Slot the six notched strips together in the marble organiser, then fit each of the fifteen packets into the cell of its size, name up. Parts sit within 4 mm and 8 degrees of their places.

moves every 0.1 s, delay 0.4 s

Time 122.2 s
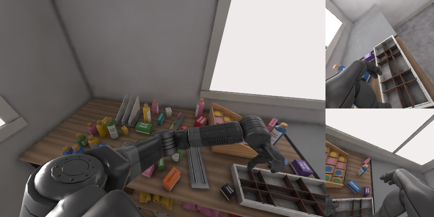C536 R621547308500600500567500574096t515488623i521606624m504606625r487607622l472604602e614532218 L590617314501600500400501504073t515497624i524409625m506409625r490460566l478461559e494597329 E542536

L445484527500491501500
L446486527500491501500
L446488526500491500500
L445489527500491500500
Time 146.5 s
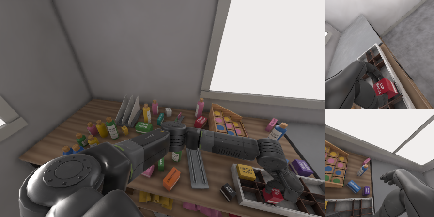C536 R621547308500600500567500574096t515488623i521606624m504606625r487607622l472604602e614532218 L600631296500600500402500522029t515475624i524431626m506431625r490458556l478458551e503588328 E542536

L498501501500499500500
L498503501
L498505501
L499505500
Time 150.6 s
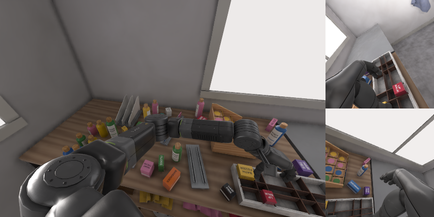C536 R621547308500600500567500574096t515488623i521606624m504606625r487607622l472604602e614532218 L587610304522597486403523509070t515495624i524411625m506411625r490459565l478460558e478588341 E542536

L445496524487496483500
L444499524487497485500
L447500522488497488500e434496480
L449501522490497490500e443507471
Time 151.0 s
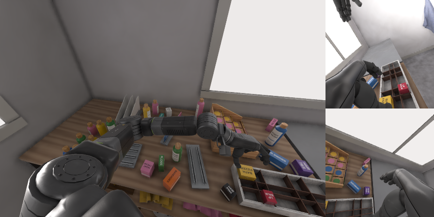C536 R621547308500600500567500574096t515488623i521606624m504606625r487607622l472604602e614532218 L573605312541587474409542499070t515495624i524411625m506411625r490460566l479460559e457592342 E542536

L449502520492497493500e450514465
L447504520493498495500e453509464
L445505520493498497500
L443506520494498499500
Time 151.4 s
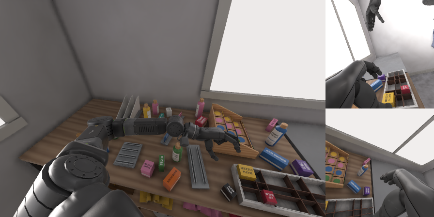C536 R622547308500600500567499574096t515488623i521606624m504606625r487607622l472604602e614532218 L553603321559572463420559487070t515495624i524411625m506411625r490460566l478461559e428590338 E542536

L442507520496498503500
L441508519497499506500
L441508519498499509500
L442509518499498511500e471476477
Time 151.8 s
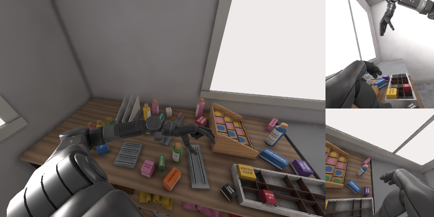C536 R622547308500600500567500574096t515488623i521606624m504606625r487607622l472604602e614532219 L533604329566563459425563477070t515495624i524411625m506411625r490460566l478461559e409593325 E542536

L442509517501498513500e475478477
L442510516502498515500
L441510516503498516500
L441511516503498517500e488503474
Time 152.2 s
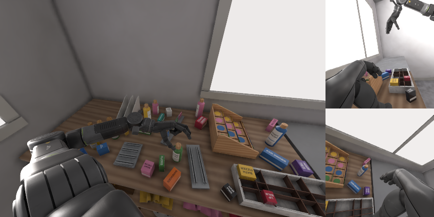C536 R622547308500600500567500574096t515488623i521606624m504606625r487607622l472604602e615532219 L511607337563565458423557472070t515495624i524411625m506411625r490460566l478461559e396587314 E542536

L441512515504497518500e493511475
L441513515504496519500e496515476
L441514514504496519500e497513479
L440514513504496518500e498512481
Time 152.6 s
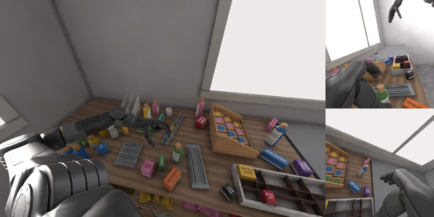C536 R622547308500600500567499574096t515488623i521606624m504606625r487607622l472604602e615532219 L489611343552577462415544471070t515495624i524411625m506411625r490460566l478461559e387580305 E542536

L440515512504496516500e499512482
L439516511504495515500e498508483
L439516511503495514500e501511485
L438517510502495512500e501510487
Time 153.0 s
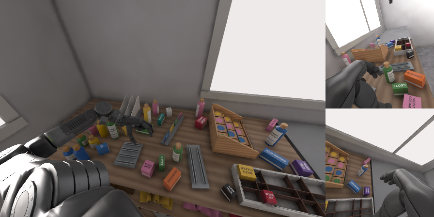C536 R622547308500600500567499574096t515488623i521606624m504606625r487607622l472604602e615532219 L467616349535588469408526470070t515495624i524411625m506411625r490460566l478461559e385584296 E542536

L440517509502495510500e500506489
L440520507501495508500e498501490
L440520506500494505500e498499492
L445521504499494503500
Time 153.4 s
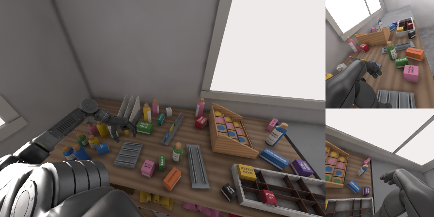C536 R622547308500600500567499574096t515488623i521606624m504606625r487607622l472604602e615532219 L444621354519595476407510465070t515495624i524411625m506411625r490460566l478461559e384588290 E542536

L456520502498495501500
L467519500498496501500
L480515500499497500500
L490511499
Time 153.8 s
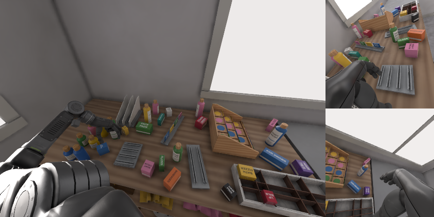C536 R622547308501600500567499574096t515488623i521606624m504606625r487607622l472604602e615532219 L421629358512597478409502459070t515495624i524411625m506411625r490460566l478461559e384589286 E542536

hold
hold
L501499500
hold
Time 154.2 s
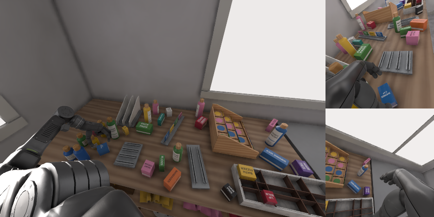C536 R622547308501600500567499574096t515488623i521606624m504606625r487607622l472604602e615532218 L407636359512597477411500454070t515495624i524411625m506411625r490460566l478461559e385590286 E542536

L501500500
L502505501500499501500
L503511501
L503515501
L502516500
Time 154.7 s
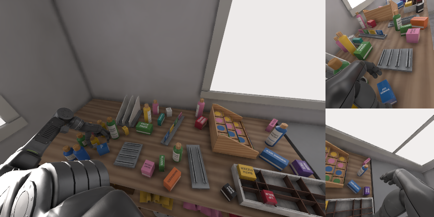C536 R622547308501600500567499574096t515488623i521606624m504606625r487607622l472604602e615532218 L406638359512597477411500454070t515495624i524411625m506411625r490460566l478461559e385590285 E542536

L501512500
L501508500
L501503500
hold
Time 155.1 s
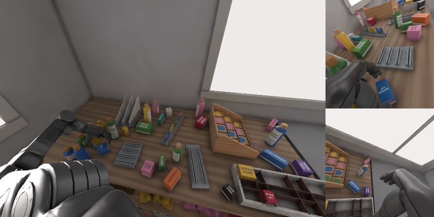C536 R622547308501600500567499574096t515488623i521606624m504606625r487607622l472604602e615532218 L406642359512597477412500453070t515495624i524411625m506411625r490460566l478461559e385592286 E542536

hold
hold
hold
hold
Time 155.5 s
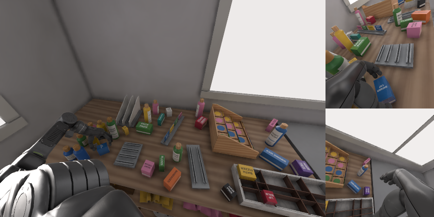C536 R622547308501600500567499574096t515488623i521606624m504606625r487607622l472604602e615532218 L406646359512597477412500453070t515495624i524411625m506411625r490460566l478461559e386593286 E542536

L502499499
L503499499
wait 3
L500499500500499500500t500495500i500505500m500505500
L499498499t500489500i500511500m500510500
L499498499t499487500i500512500m500512500
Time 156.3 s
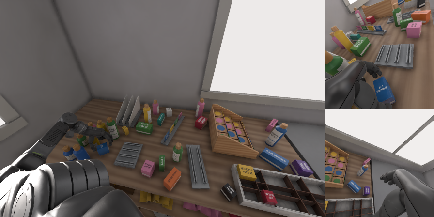C536 R622547308501600500567499574096t515488623i521606624m504606625r487607622l472604602e615532218 L407646359512597477412500453070t515495624i524411625m506411625r490460566l478461559e386593286 E542536

Lt500498500i500501500m500501500
Lt500495500i500501500m500501500r500500499l500500499
Lt501490499i500503500m500503499r500500497l501500497
L501499500t501489499i500505500m500505499
Lt500489499i499507499m500507499r500500497l501499497
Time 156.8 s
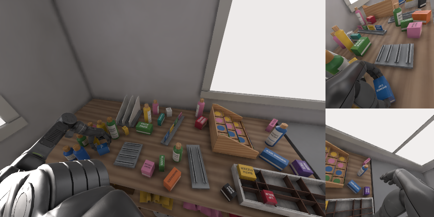C536 R622547308501600500567499574096t515488623i521606624m504606625r487607622l472604602e615532218 L406645359512597477412500452052t515487624i524420625m506420625r490460566l478461559e386593285 E542536

Li499508499r500500497
L501498500t500489499r500500497l500500498
L501492500r500500497l500500498
L501483500
L505472500499498499500r500499497l500499498e494490498
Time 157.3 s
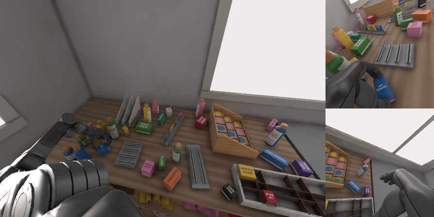C536 R622547308501600500567499574096t515488623i521606624m504606625r487607622l472604602e615532218 L406645359512597477412500452050t515485624i524420625m506420625r490460562l479460556e386593286 E542536

L510463500499496498500
L522458501498494495500
L533457502497493491500r499499499l500499499
L544462502495492488500
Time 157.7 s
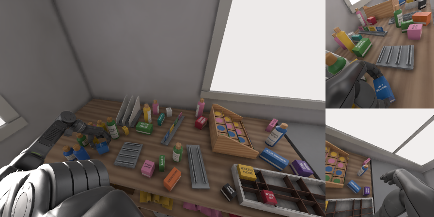C536 R622547308501600500567499574096t515488623i521606624m504606625r487607622l472604602e615532218 L407642359512597477412500452050t515486624i523421625m506420625r491460559l479460554e386592285 E542536

L550469501494491486500
L554476499493491484500r500499499l500499499e505509500
L556480497493492484500
L556483496492492484500
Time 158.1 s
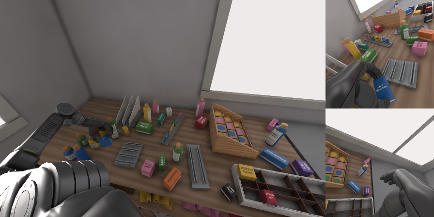C536 R622546308501600500567499574096t515488623i521606624m504606625r487607622l472604602e615532219 L416626360522595476417505445050t515486624i523421625m506420625r490459557l478459552e384590284 E542536

L558486495492492485500
L557488495493492486500
L558489494494493488500e507512500
L559491493494493490500e506508502
